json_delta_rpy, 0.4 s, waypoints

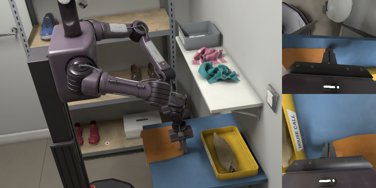R 488 -147 25, 12 -18 -98, -99 0 -12, 3. L 487 74 24, 11 -17 -98, 99 0 12, 2. Base. Camera 240 -1318 1207, 4 82 -57, 99 -12 -9

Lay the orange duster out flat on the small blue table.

{"right": {"position": {"x": 36.1, "y": 0.7, "z": -2.3}, "rotation": {"roll": 0.3, "pitch": -3.0, "yaw": 0.1}, "grip": 0.05}, "left": {"position": {"x": 36.2, "y": -0.6, "z": -2.8}, "rotation": {"roll": -0.4, "pitch": -2.9, "yaw": -0.1}, "grip": 0.00}, "base": {"forward": 0.0, "left": -0.6, "turn_left": 0.0}}
